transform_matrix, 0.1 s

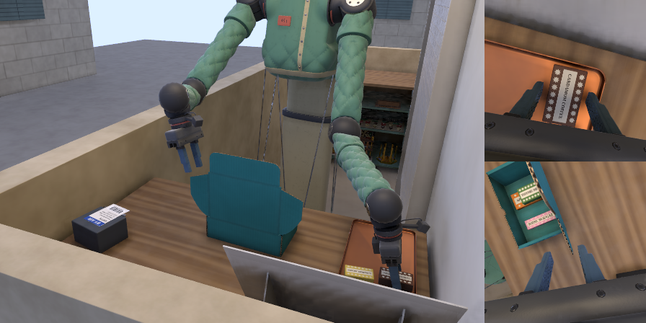R 928 39 234, 1 30 -95, 100 -5 0, 40. L 844 643 27, -5 30 -95, 98 17 0, 68. Base. Camera 1795 709 709, -80 -46 -39, -51 86 2
right matrix: 0.050 0.999 0.015 0.928 0.951 -0.052 0.305 0.039 0.305 -0.001 -0.952 0.234; gripper: 0.040
left matrix: -0.165 0.985 -0.049 0.844 0.939 0.173 0.297 0.643 0.301 0.003 -0.954 0.027; gripper: 0.068
base: 0.000 0.000 0.000

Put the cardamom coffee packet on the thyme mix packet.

right matrix: 0.050 0.999 0.015 0.928 0.950 -0.052 0.307 0.038 0.308 -0.001 -0.952 0.235
left matrix: -0.165 0.985 -0.048 0.843 0.939 0.172 0.298 0.643 0.301 0.004 -0.953 0.025
